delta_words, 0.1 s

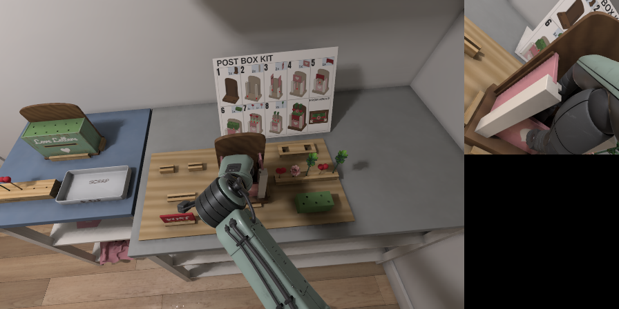R -9 594 310, 19 98 9, 5 -11 99, 3, tips 21 41 148, 22 73 150, 8 53 77, -13 50 69. Base. Camera 1506, -4 82 58, 100 5 0

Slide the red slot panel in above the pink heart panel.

R right 1 up 14 near 1 close 1t499499501i499499500m500499508r500498508 B500500500
